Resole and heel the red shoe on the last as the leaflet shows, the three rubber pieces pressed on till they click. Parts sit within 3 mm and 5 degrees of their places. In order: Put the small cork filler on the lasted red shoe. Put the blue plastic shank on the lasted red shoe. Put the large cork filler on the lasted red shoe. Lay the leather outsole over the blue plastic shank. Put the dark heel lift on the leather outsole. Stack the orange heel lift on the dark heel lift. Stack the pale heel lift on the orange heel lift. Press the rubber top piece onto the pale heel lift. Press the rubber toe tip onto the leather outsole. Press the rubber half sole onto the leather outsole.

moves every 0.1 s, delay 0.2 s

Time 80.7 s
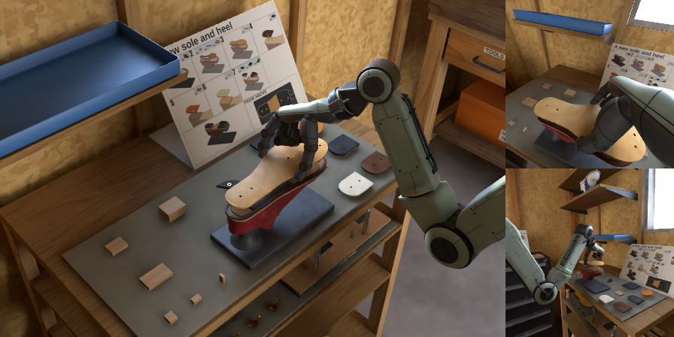C541 R514704494468589467428500569054t518507649i519607650m508554576r486552568e598719455

hold
R500501499499501501500
R500503499498501501500
R501504499499501501500
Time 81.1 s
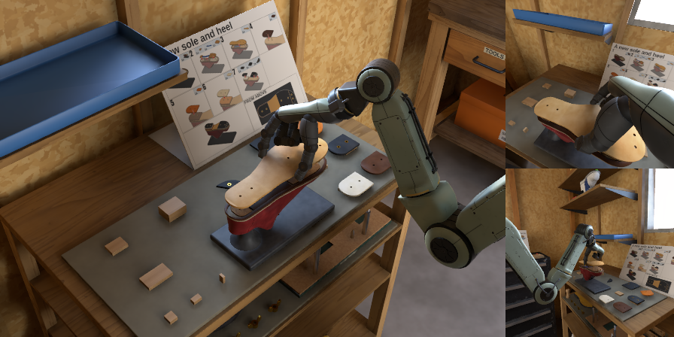C541 R514704494469589467428500569054t519507649i519607650m508554576r486552568e598719455

R500505500499501501500
R500506500
R500507500
R500508500
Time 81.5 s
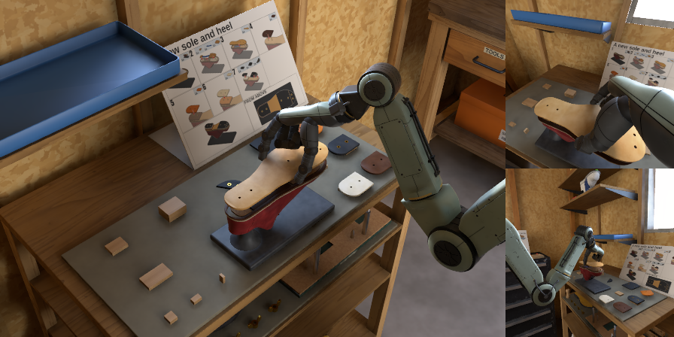C541 R514706494467588466429500570054t519507649i519607650m508554576r486552568e600720454

R500509500
R500509500
R500508500
hold
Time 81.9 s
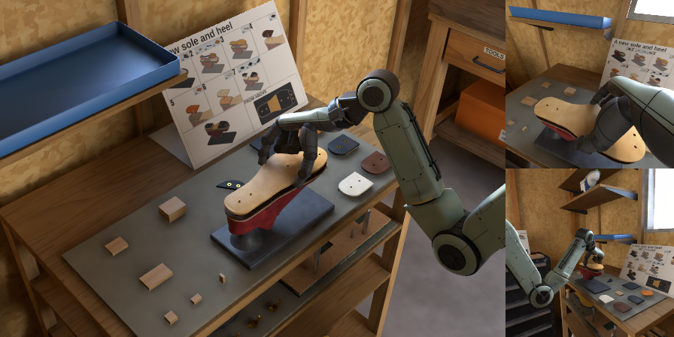C541 R514710494467588465429500570054t519507649i519607650m508554576r486552568e602721452

hold
hold
hold
hold
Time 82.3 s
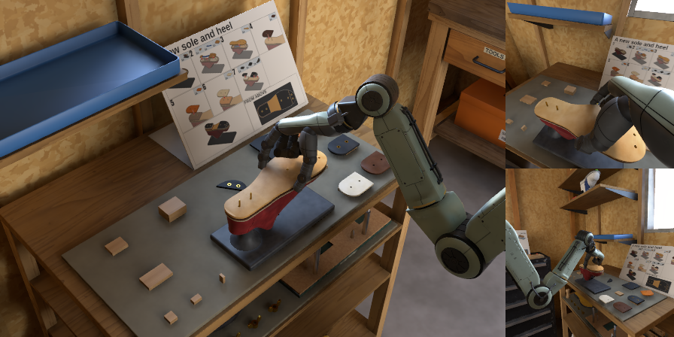C541 R514712494466588465429500570054t519507649i519607650m508554576r486552568e603722451

Rt501510500i501490500
Rt501500500i500499500
Rt500499500i500501500
hold
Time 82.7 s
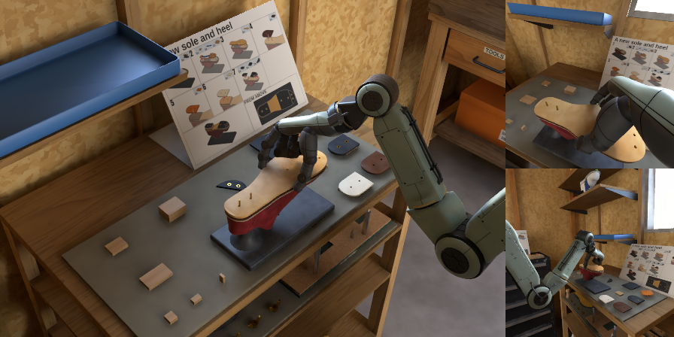C541 R514712494466588466429500570055t519507649i519607650m508554576r486552568e603722451

Rt499500500i500501500
Rt500499500
Rt500495500i500505500m500500501r500500501
Rt500494500i500505500m500499506r500498505
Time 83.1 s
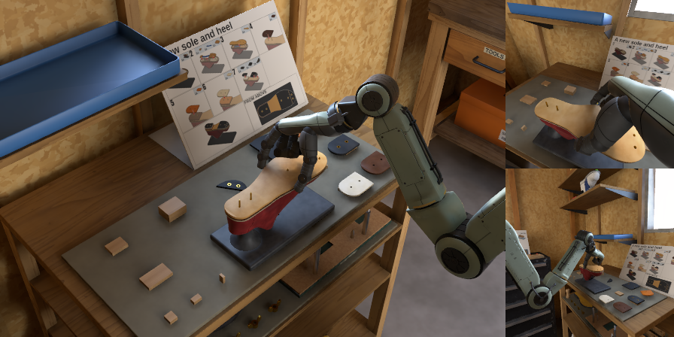C541 R514712494466588466429500570058t519505649i519609650m508554576r486552568e603722451

Rm500499507r501497508
Rt501498500i501500500m500500507r501497508
Rt501500500i500499500m500500507r500499506
Ri500499500m500499506r500500504
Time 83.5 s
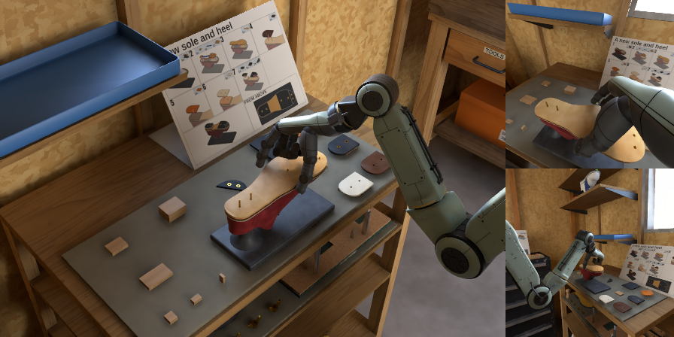C541 R514712494466588466429500570065t519499649i519614650m508553581r486549573e603722451

Rm500499504
hold
Rm500500501
R500496500
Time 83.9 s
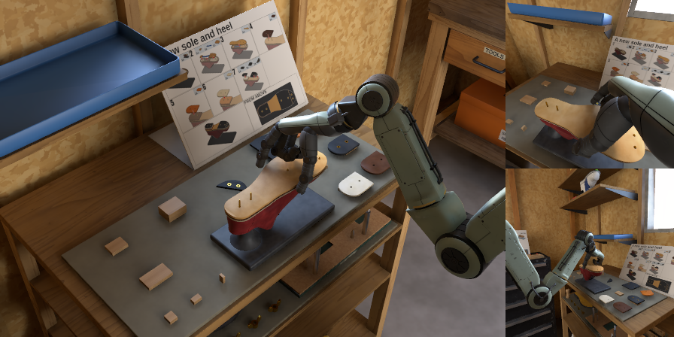C541 R514712494466588466429500570065t519499649i519613650m508552589r487548579e603722451

R500490500
R504485502t500504500i500497500
R510484507t500505500i500494500
R518487514501500499500t500505500i500491500
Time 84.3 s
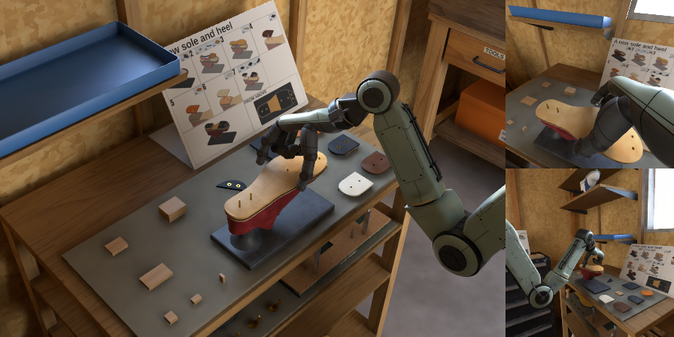C541 R514709494466588466429500570064t519499649i519613650m508552589r487549579e602721452

R527492521t500505500i500496500
R533497526501500499500t500505500i500496500
R537499529501501499500t500502500i500499500
R539501530501501499500t500507500i500492500m500500498r500500499
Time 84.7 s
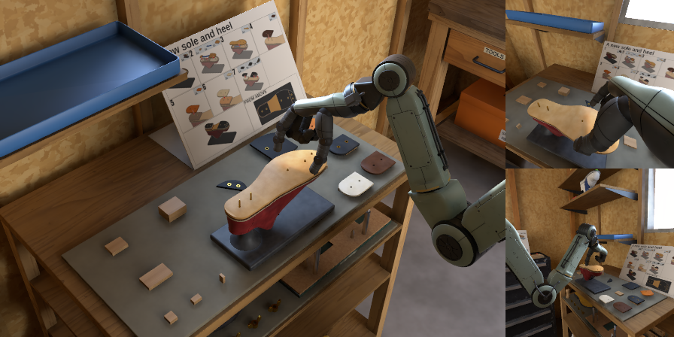C541 R524704501467588467429500570054t520506649i519605650m508552589r487549579e602720457

R539504530501500498500t500502500i500499500m500500501r500500501
R539509529501500498500t500508500i500494500m500500499r500500499
R538513528501501498500t500499500i500503500m500500501r500500501
R536518528501501498500
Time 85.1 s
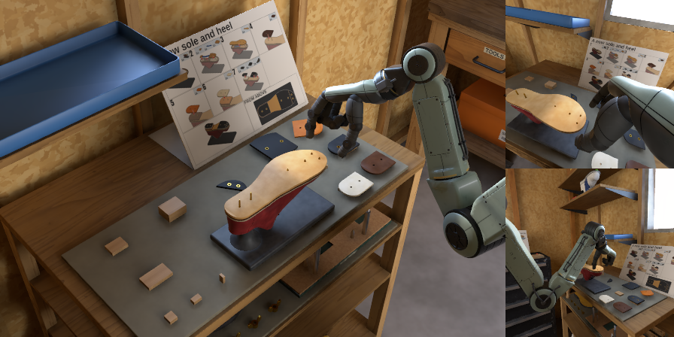C541 R541705514468589469429500571047t520511649i519601650m508552589r487548579e609720462

R535522527502501498500
R534525525
R532528524501501498500
R531529524502501498500
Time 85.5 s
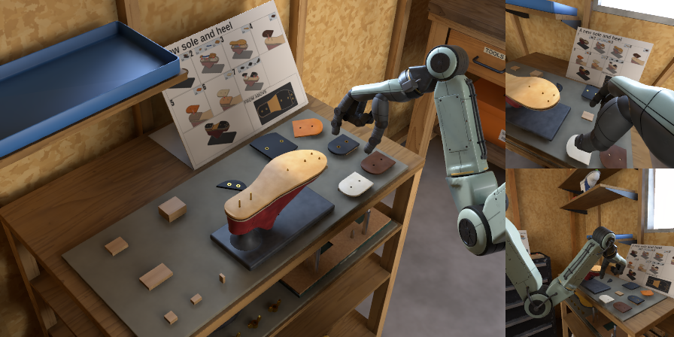C541 R558714526469591471430500572048t520510649i519603650m508552589r487549580e617721463

R530529523
R527527521502501498500
R522524517
R516520511
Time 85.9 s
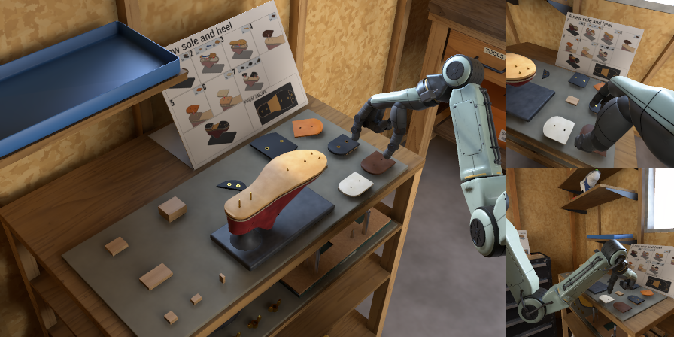C541 R572727537471591472431500572048t520510649i519603650m508552589r487549580e622722462

R509515506
R503510503
hold
hold
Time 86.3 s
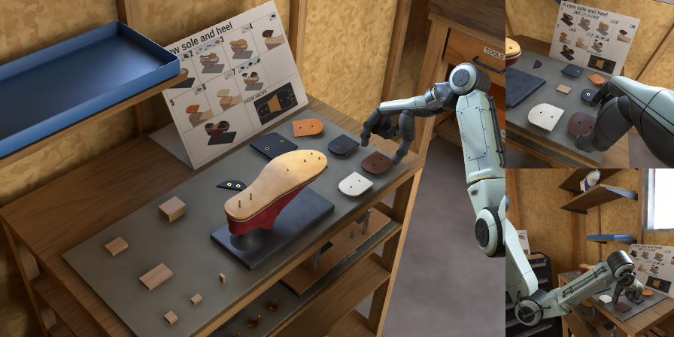C541 R578735541471592473431500573048t520510649i519603650m508552589r487549580e625722461

hold
hold
hold
R500505500
R500511500
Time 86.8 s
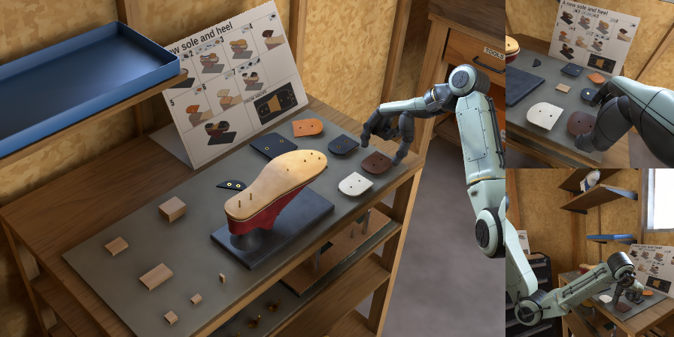C541 R578736542472592473431500573048t520510649i519603650m508552589r487549580e625722461

R501513500
R501513500
R500512500
R500509500
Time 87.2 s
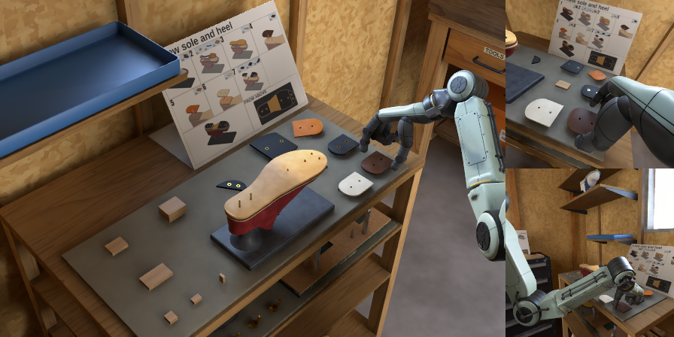C541 R578740542472592473431500573048t520510649i519603650m508552589r487549580e625722459

R500505500
hold
hold
Rt500502500i500499500
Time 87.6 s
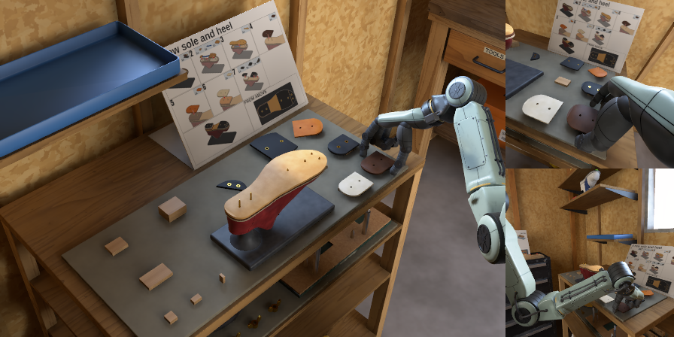C541 R578743542472592473431500573048t520510649i519603650m508552589r487549580e625723458

Rt500506500i500495500
Rt500509500i500492500
Rt500511500i500490500
Rt500504500i500495500
Rt499501500i500498500
Rt500506499i501493499m500500498r500500498
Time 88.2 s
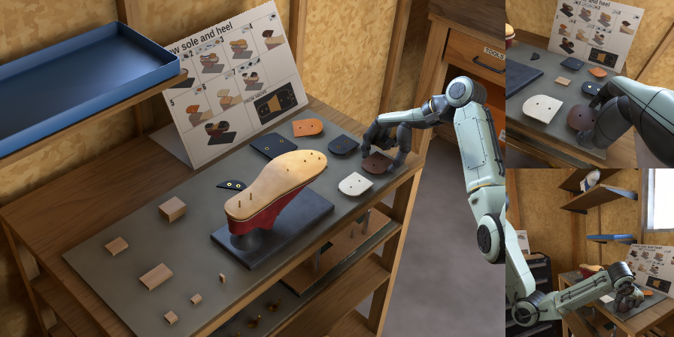C541 R578743542472592473431500573038t520517649i519595650m508552589r487549580e625723458

Rt500513498i501487498m500500496r500500496
Rt501515498i502485498
Rt501517498i502484498m500500496r500500496
Rm500500496r500500497
Rm500500496r500500497
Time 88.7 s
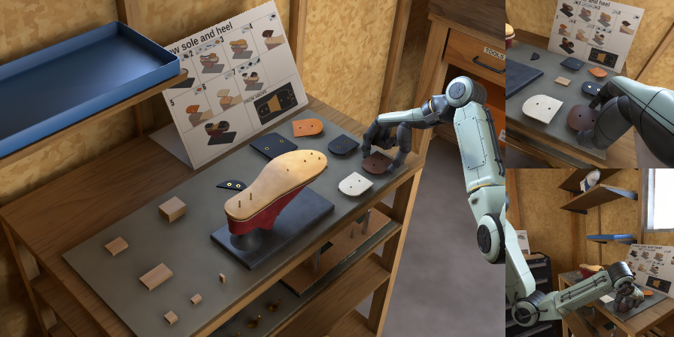C541 R578743542472592473431500573036t520518648i520594650m508553586r487549576e625723458

Rm500500496r500501497
R500499500
R499493500m500500496r500501497
R498484499
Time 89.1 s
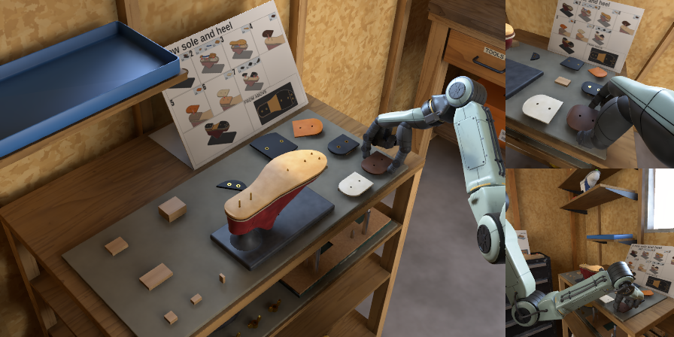C541 R578743542472592473431500573036t520518649i520593650m508553580r487549572e625723458

R495475496m500501497r500501497
R490467491
R484461487
R480458485r500501499
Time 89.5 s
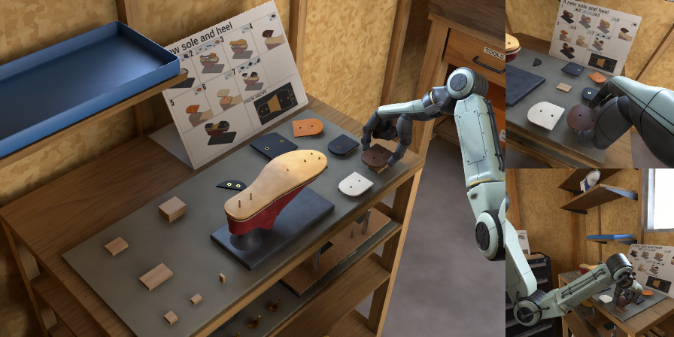C541 R576735540472592474432500573036t519518649i520593650m508553577r487550569e625722460

R477458482
R476459480
R472464478
R468470475
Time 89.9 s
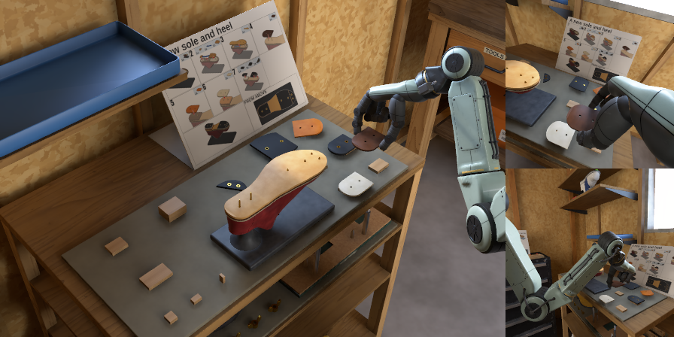C541 R567717533472592474432500573036t519518649i520593650m508554576r487551568e621721464

R465477472
R462484470
R461491468
R460496468
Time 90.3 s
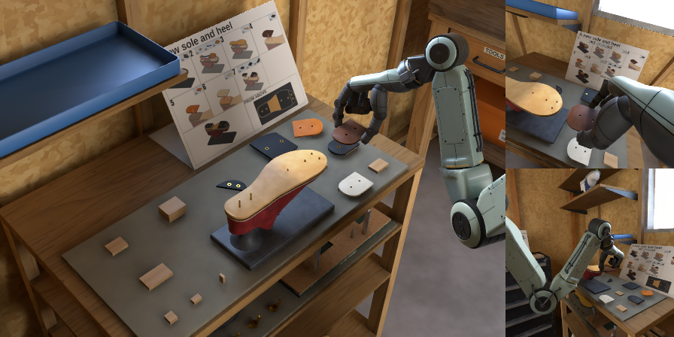C541 R552704522472592474432500573036t519518649i520593650m508554576r487552568e614719466

R460499468
R460500468
R460501468
R460502467
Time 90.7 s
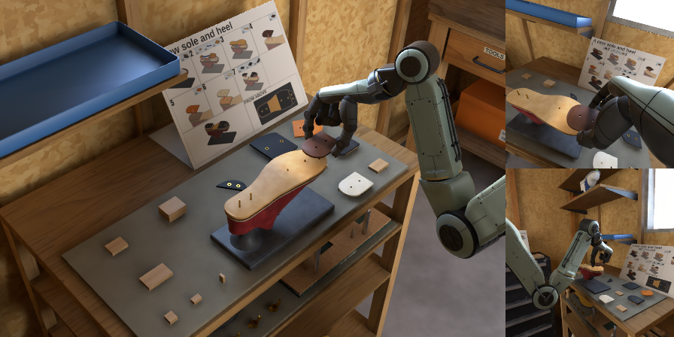C541 R534703507472592474432500573036t519518649i520593650m508554576r487552568e605719461

R460502467
R460502468t502517498
R461502468
R462503469
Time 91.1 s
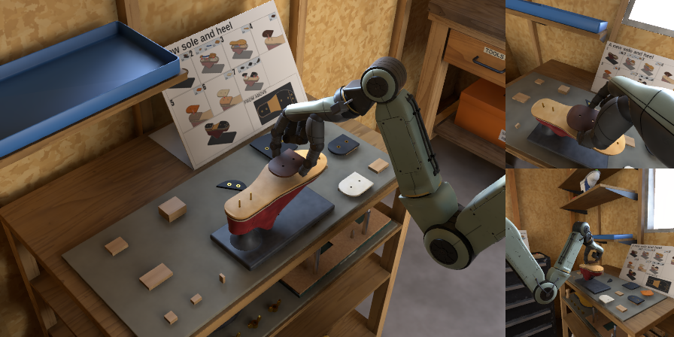C541 R516704493472592473431500573036t519518649i520593650m508554576r487552568e598719455

R467504473
R473506478
R482508486
R491509493
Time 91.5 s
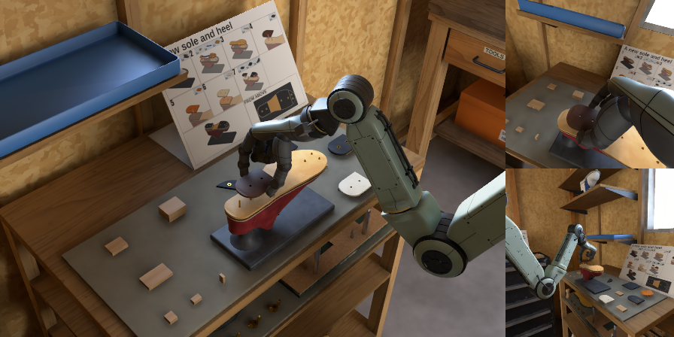C541 R500705480472592473432500573036t520518649i520594650m508554576r487552568e590718449

R497506498
hold
hold
hold
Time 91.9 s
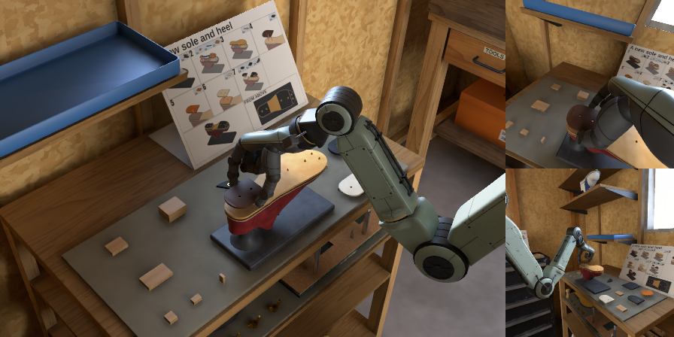C541 R496708477472592473432500573036t520518649i520594650m508554576r487552568e590719446

hold
R500502500500499501500
R500504500
R500505500
R500506500500500501500
R500508500
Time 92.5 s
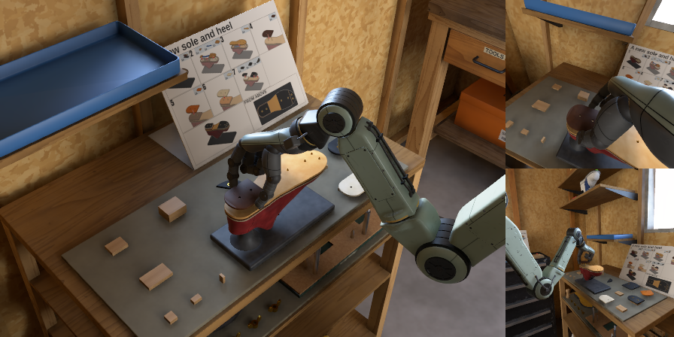C541 R496709477471592473431499572036t520518649i520594650m508554576r487552568e591719446

R500509500
R500509500
R500508500
hold
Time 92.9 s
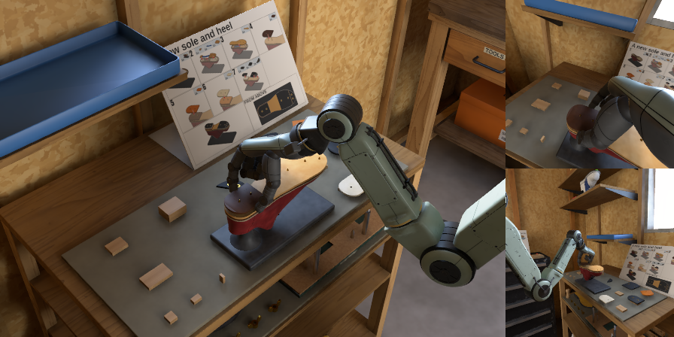C541 R496713477471592473431499572036t520518649i520594650m508554576r487552568e593720445

hold
hold
hold
hold
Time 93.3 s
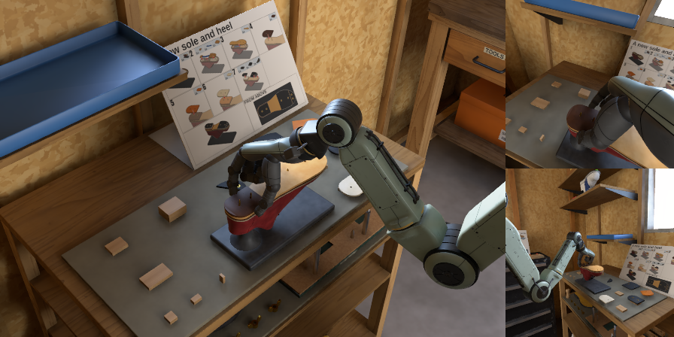C541 R496715477470592473431499572036t520518649i520594650m508554576r487552568e595721444

Rt501508499i501492499
Rt499500500i500499500
Rt500499500i500501500
hold
Rt500499500i500501500
Ri500501500
Rt500495500i500505500m500500501r500500501
Ri500505500m500499506r500498505
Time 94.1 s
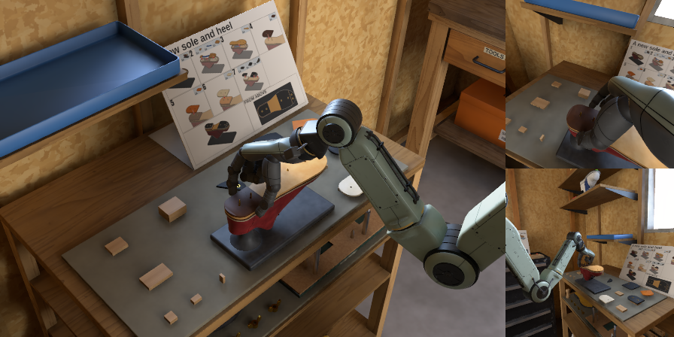C541 R496715477470592473431499572040t520516649i520596650m508554576r487552568e595721444

Rm500500507r500497508
Rt499499500m500500507r500497508
Rm500500507r500499506
Rm500499506r500500504
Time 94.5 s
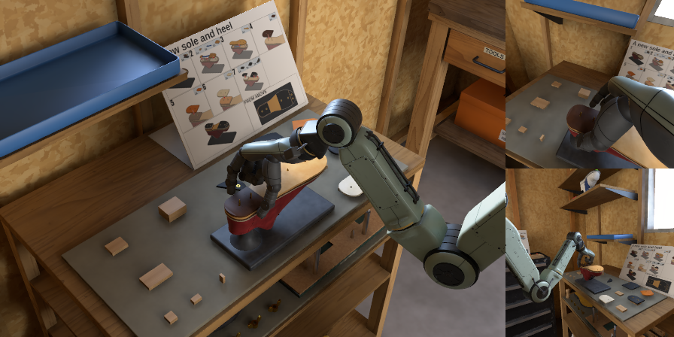C541 R496715477470592473431499572046t520512649i520601650m508553582r487549574e595721444

hold
hold
R500493500r500500501
R501485502t500502500i500498500
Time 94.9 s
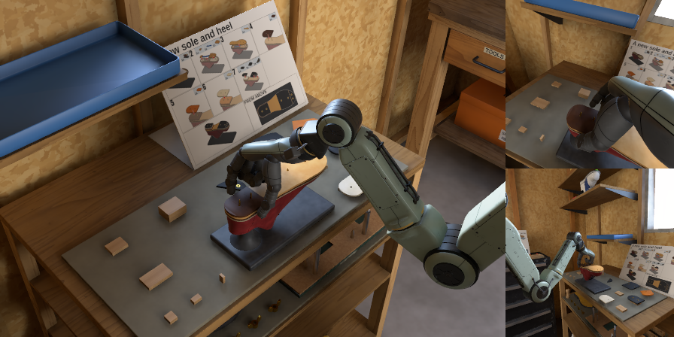C541 R496715477470592473431499572046t519512649i520601650m508552589r487548579e595721444

R503481509500498499500t500501500i500499500
R506481517500495498500t500505500i500495500r500500499
R511486529501492497500t500501500i500498500r500501500
R514490539502491496500t500502500i500498500r500500501
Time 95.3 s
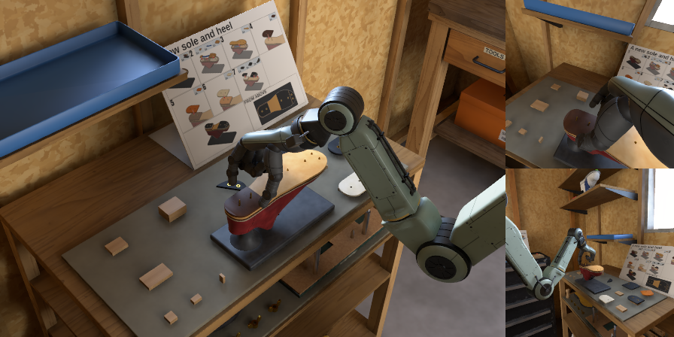C541 R497708480472592473429499571044t519513649i520600650m508552589r487548580e591719447

R516492544502490496500t500507500i500493500m500500499r500500499
R517493546503489496500t500501500i500499500m500500501r500499500
R517495547503488496500
R518496547503489495500t500498500m500500501r500500501
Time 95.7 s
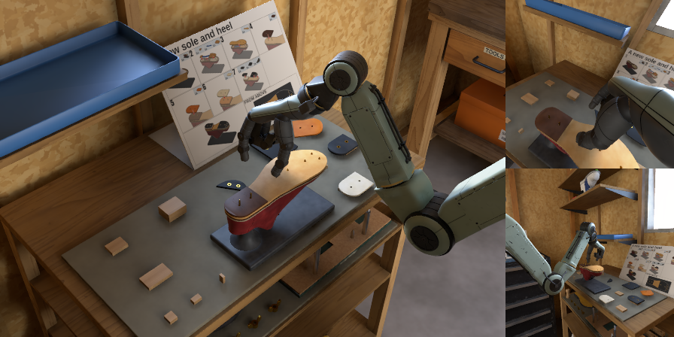C541 R504704497481594472420502560036t520518649i520594650m508552589r487549579e588714459

R518498547503489496500
R517499547504489496500
R517502546504489496500
R517505545504489496500
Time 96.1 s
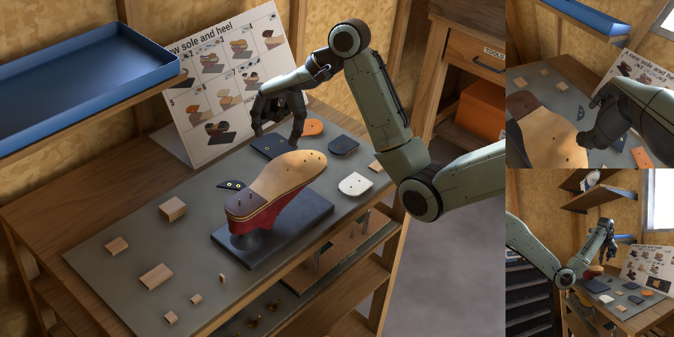C541 R513703518492596474410505544038t519516649i520596650m508552590r487548580e587707474

R517509545504489497500
R517512544505489497500
R517517543505489497500
R516521541505489497500
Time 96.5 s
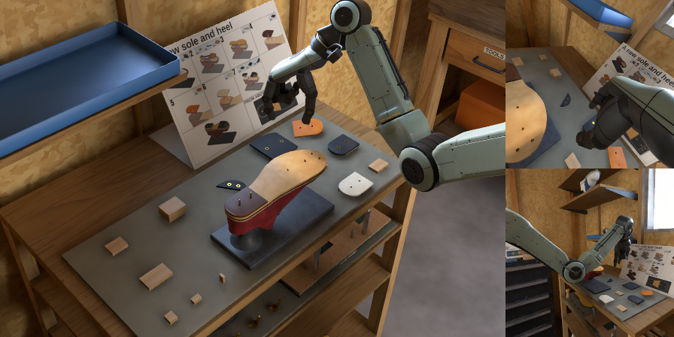C541 R521706539502598478404508528038t519516649i520596650m508552590r487548580e588698487

R515525539505489497500
R515527538506490498500
R514528537506490498500
R514529535506490498500
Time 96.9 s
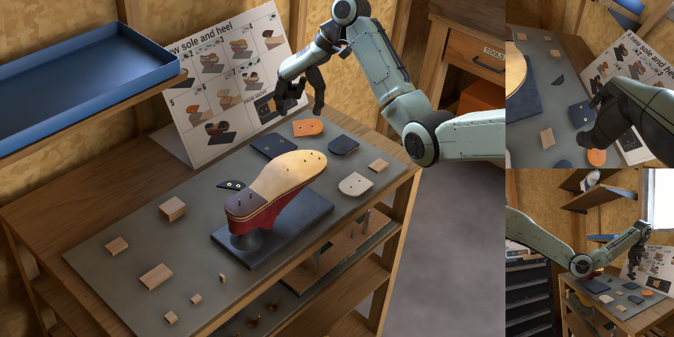C541 R529716557510598485401512511038t519516649i520596650m508552590r487548580e590691496

R511526529505492499500
R508522522504494499500
R505517513503496499500
R502513507
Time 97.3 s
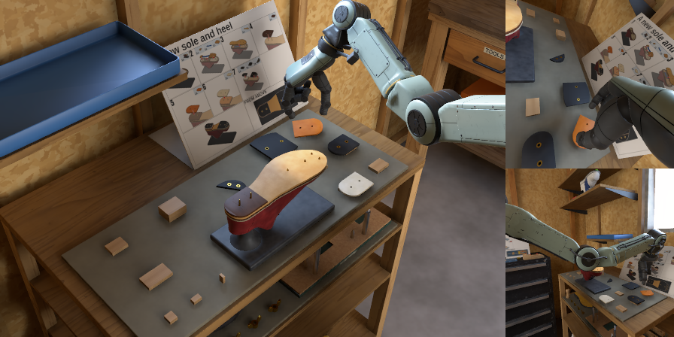C541 R535728572514599493401514498038t519516649i520596650m508552590r487548580e592683504

R501508503502500500500
hold
R500500499
hold
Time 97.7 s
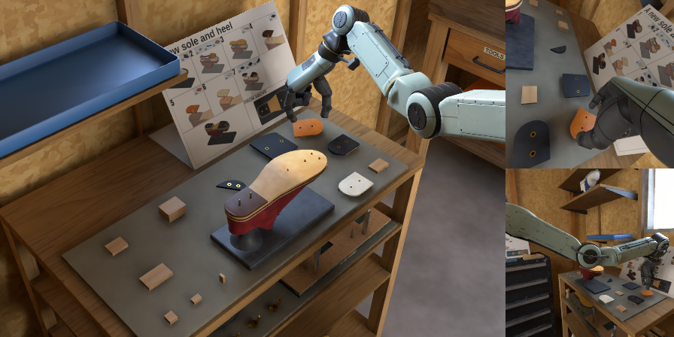C541 R536733575515599496401515496038t519516649i520596650m508552590r487548580e592680506

hold
hold
R499506500
R499512500
R499514500500499501500
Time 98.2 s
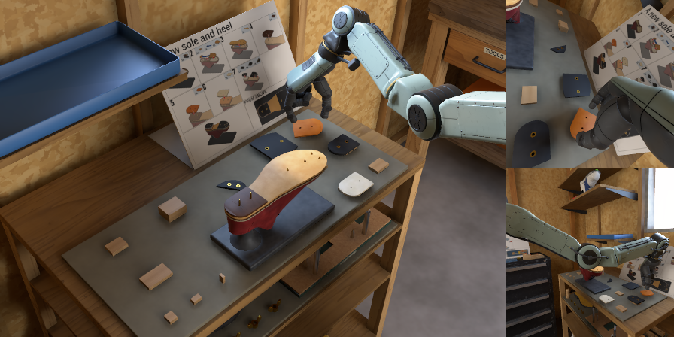C541 R536733574515599496401515496038t519516649i520596650m508552590r487548580e592681505

R500514500
R500513500500500500500
R500510500
R500505500
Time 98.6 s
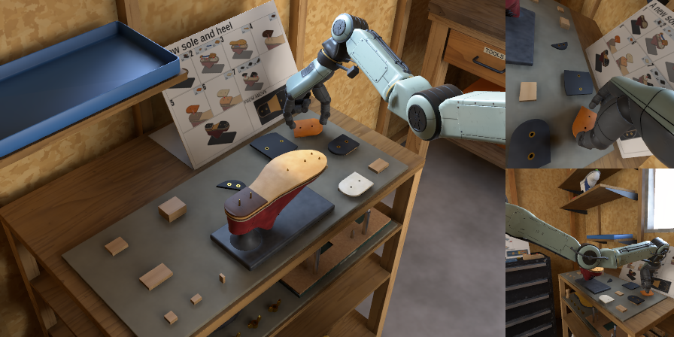C541 R535739575514599496401514495038t519516649i520596650m508552590r487548580e593681505

hold
hold
Rt500502500i500498500
Rt500506500i500495500
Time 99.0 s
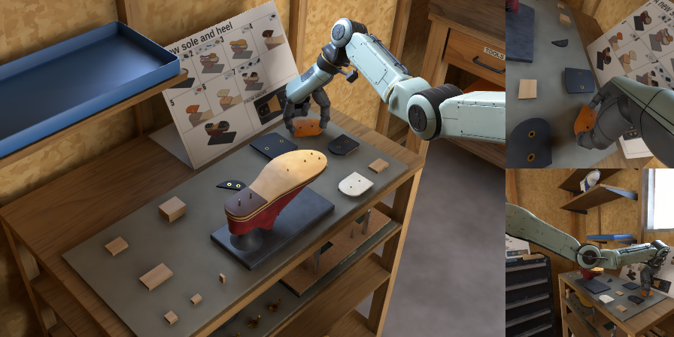C541 R535741574514599496401514495039t520516649i520596650m508552590r487548580e592681505

Rt500509500i500491500
Rt499506500i500493500
Ri500497500m500500499r500500499
Rt500508499i501493499m500500496r500500496
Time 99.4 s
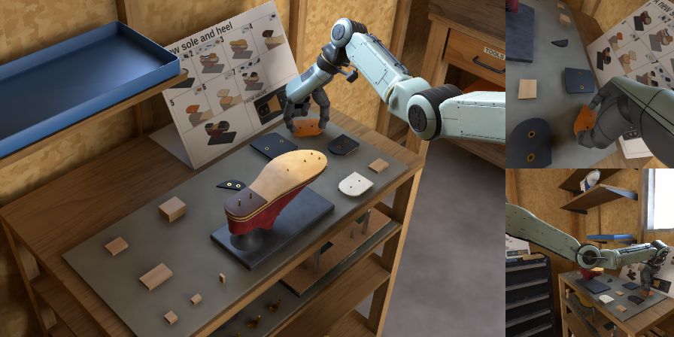C541 R535741574514599496401514495034t520519649i520592650m508552590r487548580e592681505

Rt500512498i501490498
R500502500m500500496r500500496
R500501500i501490499m500500496r500500497
Rm500500496r500500497
Rm500500496r500500497
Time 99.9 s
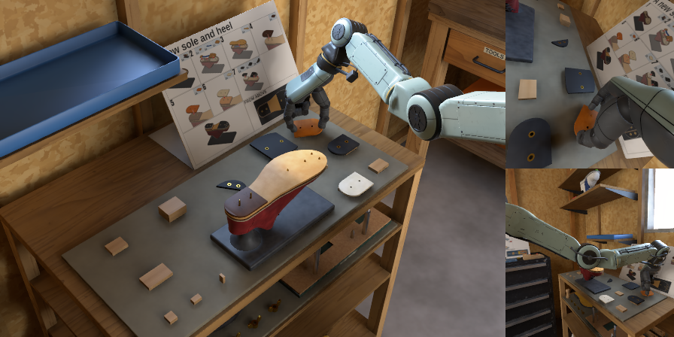C541 R535741574514599496401514495034t520519649i520592650m508552586r487548576e592681505

Rm500500496r500501497
hold
Rm500500497r500501497
R500499500
